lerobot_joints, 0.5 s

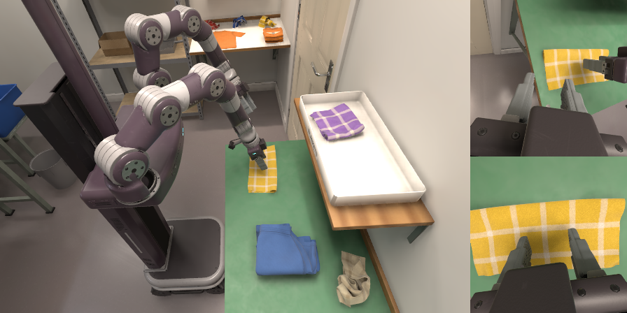R joints -45 59 20 80 113 -17 -72, 444 107 817, 35 -3 -94, 1 -100 3, 54. L joints 46 9 74 71 -112 -48 59, 409 327 935, 52 -46 -73, -38 -88 28, 40. Torso joints 767. Base. Camera 371 -630 1653, -4 68 -73, 100 -2 -7
{"right_j1.pos": -44.6, "right_j2.pos": 59.1, "right_j3.pos": 20.2, "right_j4.pos": 79.8, "right_j5.pos": 113.5, "right_j6.pos": -16.8, "right_j7.pos": -72.4, "right_grip.pos": 57, "left_j1.pos": 45.6, "left_j2.pos": 9.5, "left_j3.pos": 74.3, "left_j4.pos": 71.4, "left_j5.pos": -111.6, "left_j6.pos": -47.6, "left_j7.pos": 58.7, "left_grip.pos": 42, "t1.pos": 767.0, "forward.pos": 0.0, "left.pos": 0.0, "turn_left.pos": 0.0}

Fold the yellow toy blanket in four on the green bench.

{"right_j1.pos": -44.7, "right_j2.pos": 67.0, "right_j3.pos": 18.0, "right_j4.pos": 73.3, "right_j5.pos": 116.3, "right_j6.pos": -16.9, "right_j7.pos": -70.3, "right_grip.pos": 60, "left_j1.pos": 45.8, "left_j2.pos": 4.5, "left_j3.pos": 78.7, "left_j4.pos": 73.0, "left_j5.pos": -104.8, "left_j6.pos": -46.4, "left_j7.pos": 51.7, "left_grip.pos": 42, "t1.pos": 767.0, "forward.pos": 0.0, "left.pos": 0.1, "turn_left.pos": 0.0}
